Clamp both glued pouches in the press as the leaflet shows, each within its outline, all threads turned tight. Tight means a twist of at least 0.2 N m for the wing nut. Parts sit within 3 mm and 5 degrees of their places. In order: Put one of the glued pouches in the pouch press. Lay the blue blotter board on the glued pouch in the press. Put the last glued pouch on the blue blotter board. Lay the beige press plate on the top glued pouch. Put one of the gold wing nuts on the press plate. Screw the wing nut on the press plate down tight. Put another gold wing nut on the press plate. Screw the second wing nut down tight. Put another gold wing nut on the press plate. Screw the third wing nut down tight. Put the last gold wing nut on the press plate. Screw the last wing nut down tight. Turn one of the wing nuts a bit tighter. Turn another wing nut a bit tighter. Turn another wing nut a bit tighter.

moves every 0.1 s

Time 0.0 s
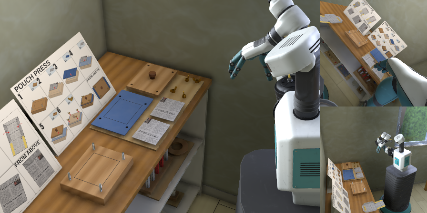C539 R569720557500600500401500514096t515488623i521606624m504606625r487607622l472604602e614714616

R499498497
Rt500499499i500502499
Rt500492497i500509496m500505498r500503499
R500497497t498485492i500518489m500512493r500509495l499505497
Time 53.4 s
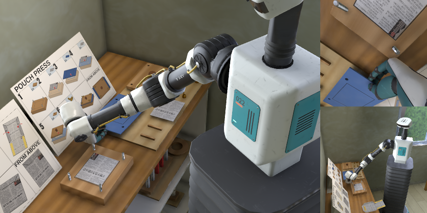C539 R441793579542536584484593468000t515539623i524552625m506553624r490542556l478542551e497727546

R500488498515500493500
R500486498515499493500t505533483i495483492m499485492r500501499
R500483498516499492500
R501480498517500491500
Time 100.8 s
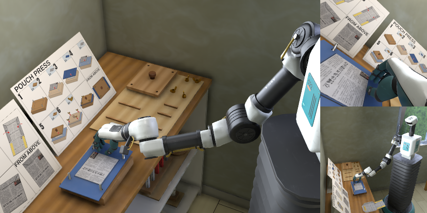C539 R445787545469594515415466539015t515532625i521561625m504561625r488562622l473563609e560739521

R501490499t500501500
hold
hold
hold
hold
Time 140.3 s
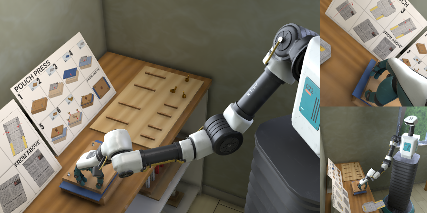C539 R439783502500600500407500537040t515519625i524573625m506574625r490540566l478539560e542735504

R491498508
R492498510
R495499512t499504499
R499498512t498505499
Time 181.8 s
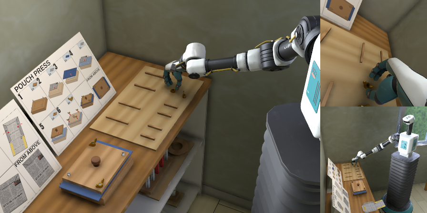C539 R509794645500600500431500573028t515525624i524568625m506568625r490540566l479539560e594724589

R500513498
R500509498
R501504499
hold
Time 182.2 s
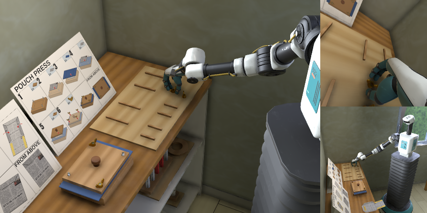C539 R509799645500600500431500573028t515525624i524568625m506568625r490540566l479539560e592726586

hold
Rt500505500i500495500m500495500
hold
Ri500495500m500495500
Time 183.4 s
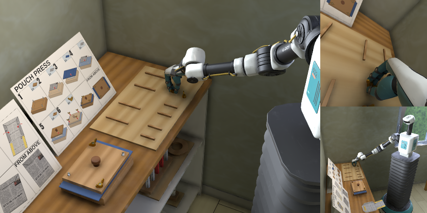C539 R509798645500600500431500573009t515531626i524554626m506555626r490540566l479539559e592726586

Rt502517494i498496497m500495496r500500497
Ri499494498r500500497l501500497
Ri499493498m500493497r500500497
Rt501515496r500500497l501501498
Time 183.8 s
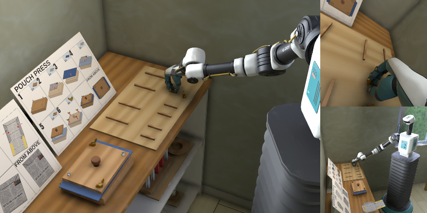C539 R509798645500600500431500573007t516533625i524554626m507556625r490540562l479539556e592726586

Rr500500497l501500498
Rm499492496r500500497l500500498
R501499499
R501494499r500501497l500500498
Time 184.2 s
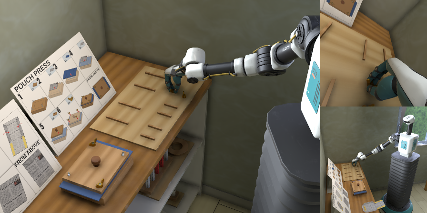C539 R509798645500600500431500573007t515534625i524554626m506556626r491540559l479540554e592726586

R500486499
R499476498500499500500
R498470494500498500500i498493497r499501499l500501499
R490472481500496499500
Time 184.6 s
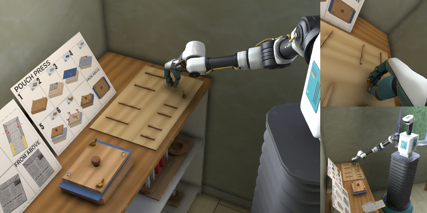C539 R508789644500600500430500571007t515534625i524554626m506556626r490541557l479540552e596722591

R481478468499493498500
R474485458499491498500r500501499l500501499
R472490454499490498500t501513496i498495498m499493497
R472492452499489498500t501511496r500501499l500501499
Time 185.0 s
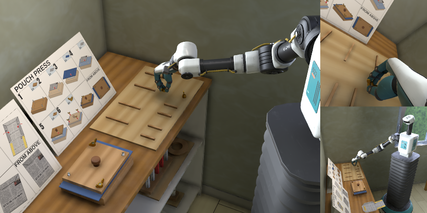C539 R498784626503600500421503562007t515534625i524554626m506556625r490542556l478541551e594725588

R472491453499489499500i499495498m500494497
R473490453499490500500t500511497i499495498
R474490452499491500500
R476489451499492500500
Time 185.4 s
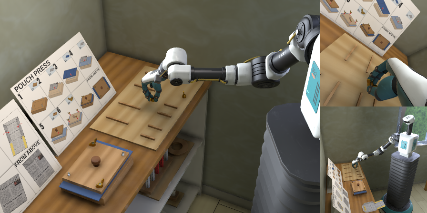C539 R487781606504600499413504550007t515533625i524554625m506556625r490543556l478542551e586732578

R476488451499493501500
R477488451499494501500
R476487452499494500500
R476486452500494499500
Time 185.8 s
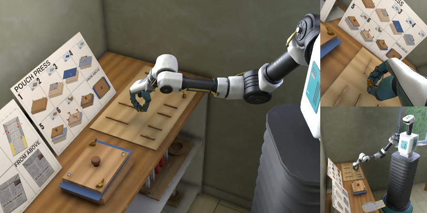C539 R477776586503600498409504542007t515533625i524554625m506556625r490543556l478542551e577737564

R477485452500493499500
R478488451501492499500
R480492449501490499500
R483499448501489500500
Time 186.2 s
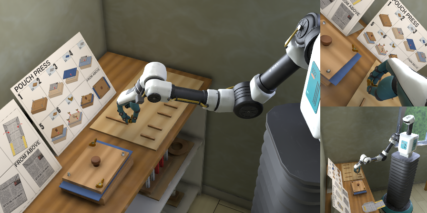C539 R468772565505600500405505530007t515533625i524554625m506556625r490543556l478542551e567738548

R487504448501488501500
R490508449500488503500
R493509452499490504500
R496508460499492503500
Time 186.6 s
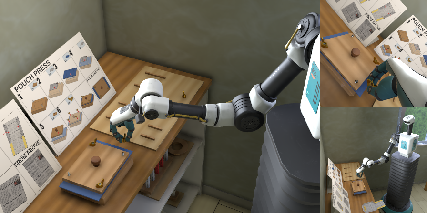C539 R463776545501600500401501515007t515533625i524554625m506556625r490543556l478542551e565739533

R498505471500494502500
R499502484500497502500
hold
hold
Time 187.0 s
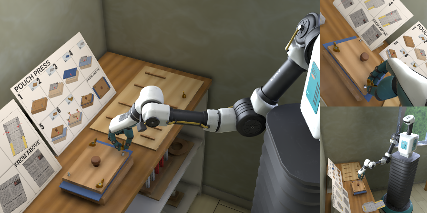C539 R463778539500600500401500511007t515533625i524554625m506556625r490543556l478542551e566739528

hold
Rt502511497
hold
R502498499
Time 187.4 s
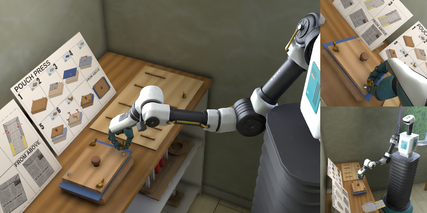C539 R463778539500600500401500511007t516533625i524554625m506556625r490543556l478542551e566739528

hold
hold
hold
R501505500500498500500
R501511500500497500500
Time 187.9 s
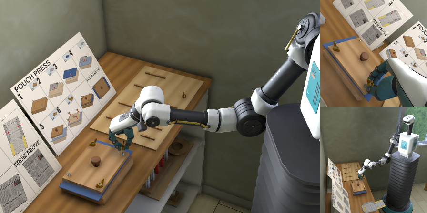C539 R463778539500600500400500510007t516533625i524554625m506556625r490543556l478542551e566739529

R501512500
R500507499500499500500
R500504499
R501502499
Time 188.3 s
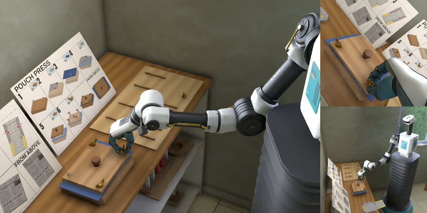C539 R463783540500600500400500508007t516533625i524554625m506556625r490543556l478542551e566739529

R501502499
R501503499
hold
hold
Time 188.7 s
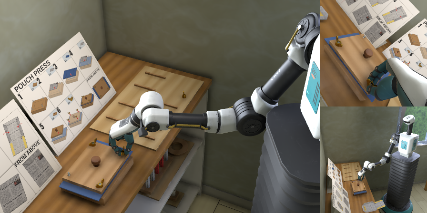C539 R462784540500600500400500508008t516533625i524555625m506556625r490543556l478542551e566739529

R502499499t500512496m499493497
hold
Rt500509498i499496499m500495498
Rt500503499i500499499m500498499
Rt500499500i500501500m500501500
Rt500496500i500503500m500503500
Rt501495500i500505500m500505500
Rt500486500i500519500m500516500r500500503l500498504
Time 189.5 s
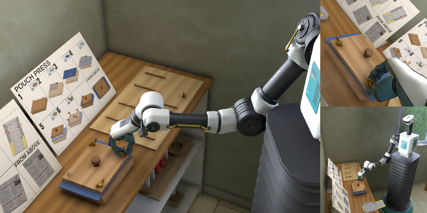C539 R463785540500600500400500508014t516530625i524558625m506560625r490543556l478542551e566740529

Rt500489499i499519499m500515499r500499504l500499503
Rt499494500i499511500m500509500r500498507l501498505
Ri500501500r500499504l501500503
Ri500498500r500500503l500500503
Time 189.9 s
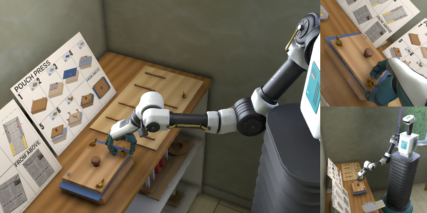C539 R463785540500600500400500508040t515520625i524575625m506574625r490541562l479540556e566740529

Rr500500502l500500502
Rr500500502
Rr500500502l500500501
Rl501500501
R499498498r500499501
R493495492r500499501
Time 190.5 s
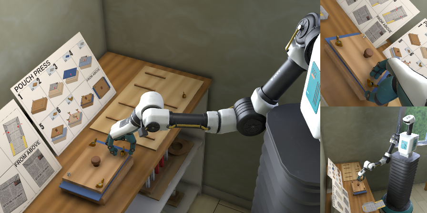C539 R462784539500600500400500508038t515520625i524573625m506574625r490541565l479540559e566739529

R487493486l500499501
R488494489
R493497496
R492497501
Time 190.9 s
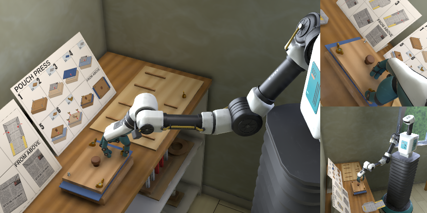C539 R458783536500600500400500508038t515520625i524573625m506574625r490540566l479539560e561737527

R490498502
R488498504t500502499
R489498507
R492498509t499505499
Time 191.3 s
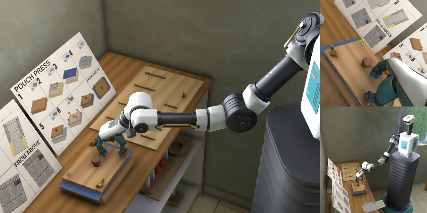C539 R453783538500600500400500508042t517516625i524573625m506574625r490540566l479539560e557733528

R496498511t498506499
R500498512t497506499
R502498512t496506499
R503498508t495505499
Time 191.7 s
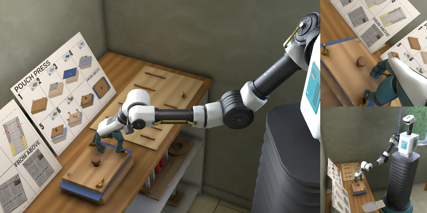C539 R452783542500600500400500508036t518522624i524573625m506574625r490540566l479539560e555733530

Rt494502500
Rt495499500
hold
Rt497496500
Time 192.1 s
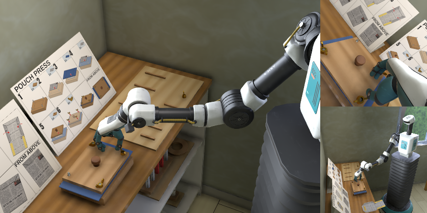C539 R452783543500600500400500508033t514525624i524573625m506574625r490540566l479539560e556733531

Rt497495501
Rt498495501
Rt498494501
Rt499495500
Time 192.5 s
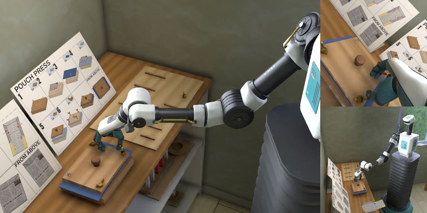C539 R452783543500600500400500508036t513523624i524573625m506574625r490540566l479539560e556733531

Rt499495500
Rt500495500
hold
Rt501496501
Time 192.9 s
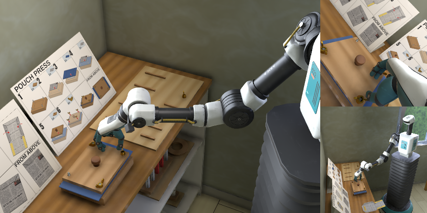C539 R452783543500600500400500508038t513521624i524573625m506574625r490540566l479539560e556733531

hold
Rt502496501
R503498501t502496500
R507498504t502496500
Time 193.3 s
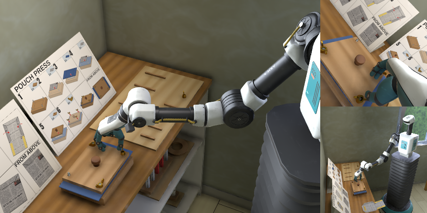C539 R453783543500600500400500508038t515520625i524573625m506574625r490540566l479539560e556733531

R512499505
R515499503
R516499499
R515499494t498495500
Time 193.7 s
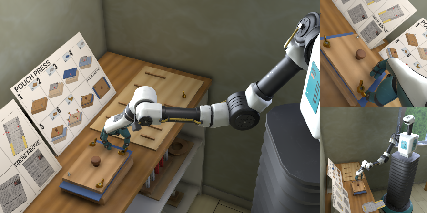C539 R458783545500600500400500508039t515520624i524573625m506574625r490540566l479539560e561736533

R511498489
R506498486
R502499485t501498500
R499498486t502499500
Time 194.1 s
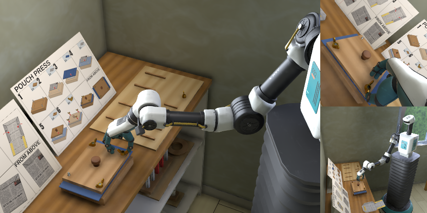C539 R460783540500600500400500508041t513517624i524573625m506574625r490540566l479539560e564738530

R495498487t503500501
R492498490t503501501
R489498493t504502500
R488498497t504504500
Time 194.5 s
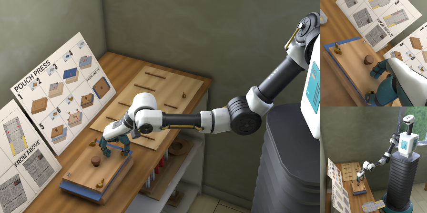C539 R457783536500600500400500508043t513515625i524573625m506574625r490540566l479539560e561736527

R488498501t504505500
R489498506t504507500
R492498509t503508499
R495498511t501509499
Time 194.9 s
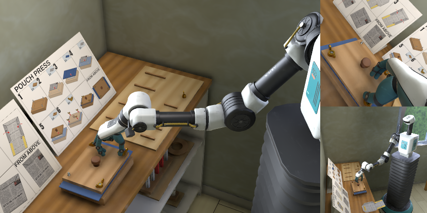C539 R453784539500600500400500508041t519517625i524573625m506574625r490540566l479539560e556733528

R498498512t499509499
R501497513t497507499
R505498512t495505499
R509498511t494502499
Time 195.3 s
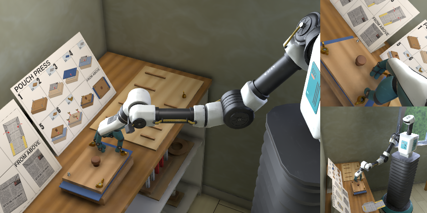C539 R453783543500600500400500508033t519525624i524573625m506574625r490540566l479539560e556733531

R513499509t494500500
R516499505t494497500
R517500498t494495501
R516500493t495493501
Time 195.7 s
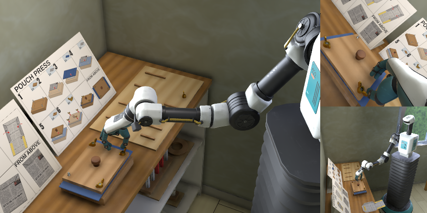C539 R458783544500600500400500508032t512527623i524573625m506574625r490540566l479539560e561736533

R512500489t498492501
R507499487t501492501
R502499486t502493501
R498498486t504495501
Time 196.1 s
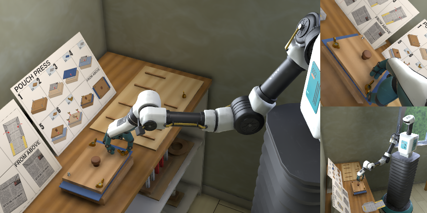C539 R460784539500600500400500508039t510519624i524573625m506574625r490540566l479539560e564738530

R494498488t505496501
R491498490t506498500
R489498493t506500500
R488498497t506503500
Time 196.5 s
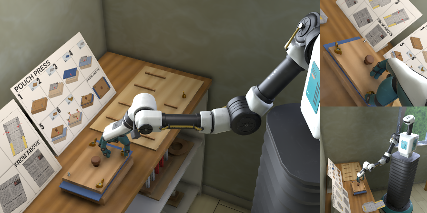C539 R457784536500600500400500508044t514514625i524573625m506574625r490540566l479539560e560736527

R488497502t505505500
R489497506t504506500
R492497509t502508499
R495498511t501509499
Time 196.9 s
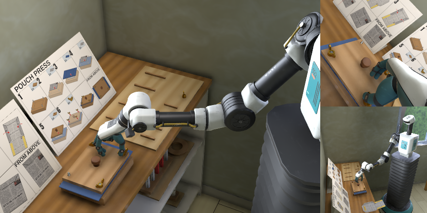C539 R453784539500600500400500508043t519515625i524573625m506574625r490540566l479539560e556733528

R498498513t499510499
R501498513t496509499
R505498512t495507499
R510498511t493503500
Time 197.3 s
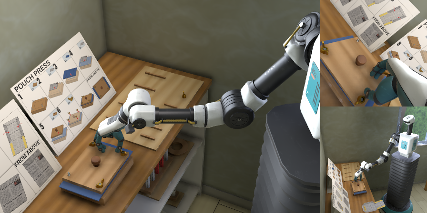C539 R453784543500600500400500508033t519526624i524573625m506574625r490540566l479539560e556733531

R514498508t493500500
R517499504t494497500
R516500498t495495501
R514500493t496493501
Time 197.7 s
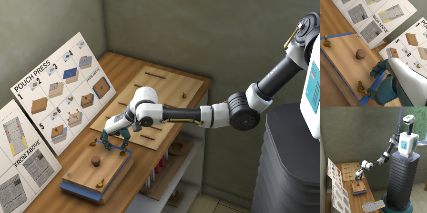C539 R458783544500600500400500508032t512527624i524573625m506574625r490540566l479539560e561737533

R510499488t498492501
R506499486t501492501
R502499486
R498499486t504494501
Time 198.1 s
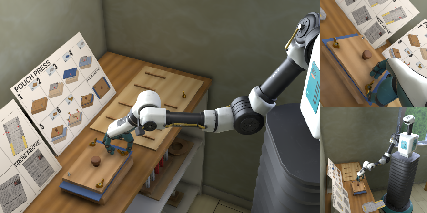C539 R460784539500600500400500508039t510520624i524573625m506574625r490540566l479539560e564738529

R494498488t505496500
R491498490t506498500
R489497494t506500500
R487497498t506503500
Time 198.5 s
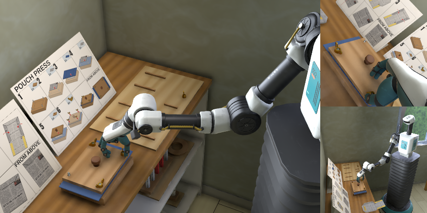C539 R457784536500600500400500508044t513514624i524573625m506574625r490540566l479539560e560736527

R488497503t505505500
R489497506t504507500
R492498509t503508500
R495498511t501509499
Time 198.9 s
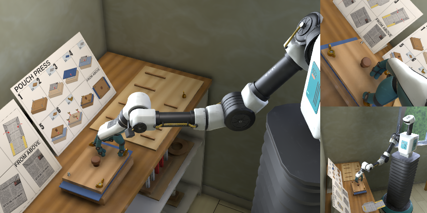C539 R453784539500600500400500508042t520516625i524573625m506574625r490540566l479539560e556733528

R499498513t499509499
R502497513t496508499
R506497512t494507499
R509498511t493504500
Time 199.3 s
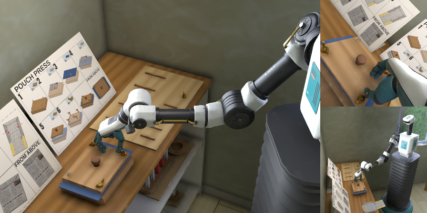C539 R453784543500600500400500508033t520526624i524573625m506574625r490540566l479539560e556733531

R513499508t493500500
R516500503t493497500
R517500497t494495500
R515499493t496493501
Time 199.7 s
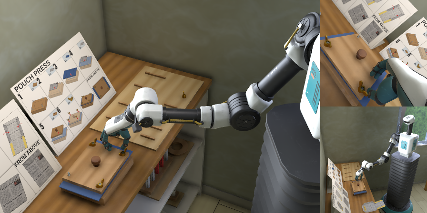C539 R459784544500600500400500508031t512527623i524573625m506574625r490540566l479539560e561737532

R510499489t498491501
R505499486t501492501
R501499486t502493501
R498499486t504494501
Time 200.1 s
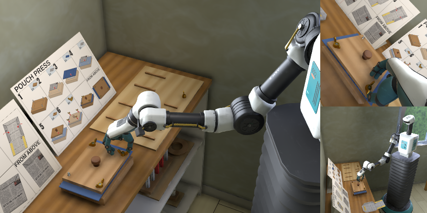C539 R460784539500600500400500508039t510519624i524573625m506574625r490540566l479539560e564738529

R493498488t505496501
R491498491t506498501
R492497494t506501500
R496497497t506503500
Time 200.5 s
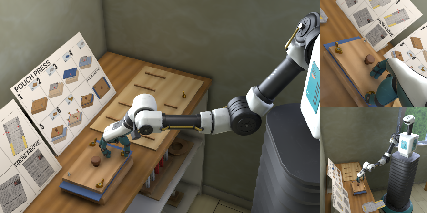C539 R457784536500600500400500508044t514514625i524573625m506574625r490540566l479539560e561736527

Rt505505500
Rt504506499
Rt503506499
R500498499t502506499
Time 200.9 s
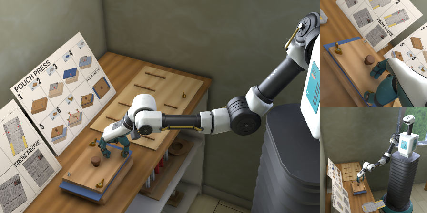C539 R457784536500600500400500508041t517517624i524573625m506574625r490540566l479539560e560736527

Rt501506499
hold
Rt500506500
hold
